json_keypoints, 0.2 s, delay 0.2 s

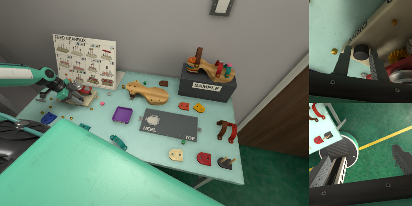R 495 -412 522, 0 0 -100, 0 -100 0, 110. L 379 643 41, 27 -29 -92, 74 67 0, 33. Base. Head 27 52. Camera 120 35 660, 55 28 -79, 46 -89 0
{"right": {"points": [495.0, -412.3, 642.2, 494.7, -347.3, 522.2, 494.8, -477.3, 522.3]}, "left": {"points": [347.0, 678.1, 150.9, 398.4, 660.7, 40.7, 359.4, 625.4, 40.6]}, "base": [0.0, 0.0, 0.000], "head": [0.473, 0.907]}

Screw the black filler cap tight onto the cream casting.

{"right": {"points": [495.4, -412.2, 642.0, 495.1, -347.2, 522.0, 495.1, -477.2, 522.0]}, "left": {"points": [370.1, 654.6, 158.9, 399.9, 659.9, 39.9, 360.8, 624.6, 40.1]}, "base": [-0.1, -0.1, 0.000], "head": [0.472, 0.907]}
